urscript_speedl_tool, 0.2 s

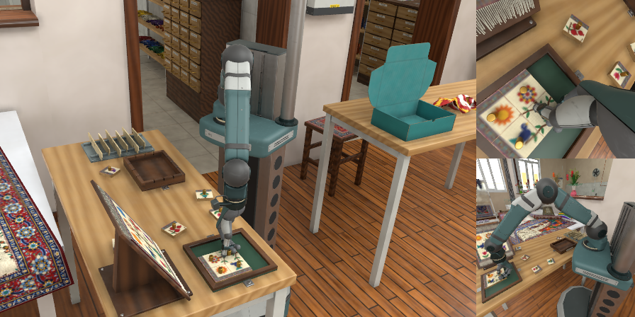R 30 837 1048, 34 80 -49, -45 60 67, 0, tips 51 49 117, 20 43 118, 5 41 112. Base. Camera 864, 2 46 89, 100 -5 0

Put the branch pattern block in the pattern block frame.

speedl(in_tool([-0.005, -0.006, -0.013, 0.00, 0.00, 0.00]), a=5)
rq_move(255)
set_thumb([0.000, 0.000, 0.000])
set_index([0.000, 0.000, 0.000])
set_middle([0.000, 0.000, 0.000])
set_base([0.000, 0.000, 0.00])
